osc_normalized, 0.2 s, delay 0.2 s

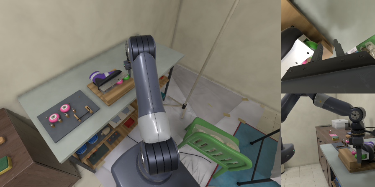R 613 -207 74, 1 -1 -100, -19 -98 0, 36. Base. Camera -5 142 720, 52 -36 -78, -55 -83 1

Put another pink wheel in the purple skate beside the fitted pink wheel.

[-0.045, 0.017, -0.002, 0.003, 0.003, -0.208, 0.35, 0.000, 0.000, 0.000]
